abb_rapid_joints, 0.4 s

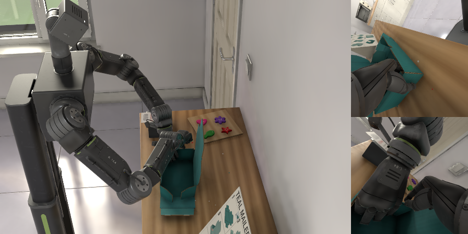R joints 41 20 -72 94 38 -37 -1, 466 99 86, 21 21 -95, 34 90 28, 0, tips 10 36 104, 14 42 105, 6 37 59, -8 34 52, -18 34 47. L joints 42 45 -80 107 55 -48 -41, 409 108 21, 27 17 -95, 9 97 21, 6, tips 13 -34 105, 18 -52 105, 4 -53 104, -10 -50 102, -23 -50 92. Torso joints 890. Base. Camera 363 -1424 1397, 4 80 -60, 100 -6 -2
T_ROB_R: MoveAbsJ [40.8,20.2,-72.4,94.4,38.2,-36.9,-0.7], vmax, fine, tool0;
T_ROB_R: g_MoveTo 0.0;
T_ROB_R: Set_thumb [9.7,35.7,103.8];
T_ROB_R: Set_index [14.5,41.7,105.1];
T_ROB_R: Set_middle [5.6,36.6,59.1];
T_ROB_R: Set_ring [-8.1,34.4,52.4];
T_ROB_R: Set_little [-17.9,33.8,47.2];
T_ROB_L: MoveAbsJ [42.1,45.3,-79.7,106.5,55.1,-48.3,-40.9], vmax, fine, tool0;
T_ROB_L: g_MoveTo 6.1;
T_ROB_L: Set_thumb [13.1,-33.7,104.6];
T_ROB_L: Set_index [17.5,-51.9,105.2];
T_ROB_L: Set_middle [3.7,-52.9,104.2];
T_ROB_L: Set_ring [-10.3,-49.7,101.5];
T_ROB_L: Set_little [-23.0,-49.6,91.8];
Set_torso [889.5];
Set_base [0.0,0.0,0.0];

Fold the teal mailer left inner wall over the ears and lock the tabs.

T_ROB_R: MoveAbsJ [41.8,29.1,-72.6,104.6,39.8,-39.9,-2.2], vmax, fine, tool0;
T_ROB_R: g_MoveTo 12.4;
T_ROB_R: Set_thumb [12.2,16.8,104.3];
T_ROB_R: Set_index [12.7,61.0,105.1];
T_ROB_R: Set_middle [5.6,36.6,62.1];
T_ROB_R: Set_ring [-8.1,34.4,54.4];
T_ROB_R: Set_little [-17.9,33.8,48.2];
T_ROB_L: MoveAbsJ [42.0,45.2,-79.7,106.6,55.0,-48.3,-40.8], vmax, fine, tool0;
T_ROB_L: g_MoveTo 0.0;
T_ROB_L: Set_thumb [14.5,-44.8,100.6];
T_ROB_L: Set_index [17.2,-44.9,103.0];
T_ROB_L: Set_middle [3.7,-53.0,104.2];
T_ROB_L: Set_ring [-9.9,-48.1,101.3];
T_ROB_L: Set_little [-23.1,-49.5,91.8];
Set_base [0.2,0.0,0.0];
